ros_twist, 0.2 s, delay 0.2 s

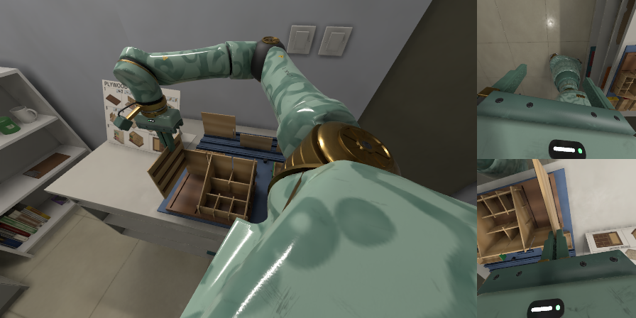R 471 -295 219, 0 0 -100, 96 26 0, 3. L 402 219 361, 0 0 -100, 0 -100 0, 110. Base. Head -62 46. Camera 109 -71 543, 33 -61 -72, -88 -48 0

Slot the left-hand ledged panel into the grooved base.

right_twist: {linear: {x: 0.000, y: 0.000, z: 0.000}, angular: {x: 0.00, y: 0.00, z: 0.00}}
right_gripper: {position: 0.000}
left_twist: {linear: {x: 0.000, y: 0.000, z: 0.000}, angular: {x: 0.00, y: 0.00, z: 0.00}}
left_gripper: {position: 0.110}
cmd_vel: {linear: {x: 0.000, y: 0.000}, angular: {z: 0.00}}
head: {pan: 0.00, tilt: 0.00}
